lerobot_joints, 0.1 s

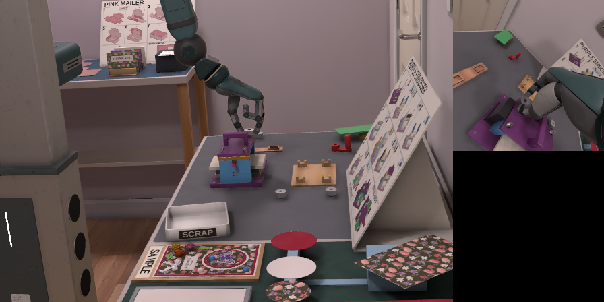R joints 82 46 122 -28 0, 144 -494 102, 1 -4 -100, 14 -99 5, 11, tips 15 27 124, 15 62 125, 7 45 63. Torso joints 755. Base. Camera -1553 -800 591, 93 20 -30, 19 -98 -8
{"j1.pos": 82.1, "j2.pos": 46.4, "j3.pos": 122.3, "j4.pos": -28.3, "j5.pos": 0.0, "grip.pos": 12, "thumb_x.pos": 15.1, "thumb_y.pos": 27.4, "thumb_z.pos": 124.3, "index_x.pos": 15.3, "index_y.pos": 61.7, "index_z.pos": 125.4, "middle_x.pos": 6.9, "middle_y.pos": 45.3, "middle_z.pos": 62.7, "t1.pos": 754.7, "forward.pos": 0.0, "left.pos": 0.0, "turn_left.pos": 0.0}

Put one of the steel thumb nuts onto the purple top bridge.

{"j1.pos": 82.0, "j2.pos": 47.0, "j3.pos": 122.1, "j4.pos": -28.7, "j5.pos": 0.1, "grip.pos": 0, "thumb_x.pos": 15.3, "thumb_y.pos": 35.8, "thumb_z.pos": 122.6, "index_x.pos": 16.3, "index_y.pos": 53.5, "index_z.pos": 123.5, "middle_x.pos": 6.9, "middle_y.pos": 45.3, "middle_z.pos": 62.6, "t1.pos": 754.7, "forward.pos": 0.0, "left.pos": 0.0, "turn_left.pos": 0.0}
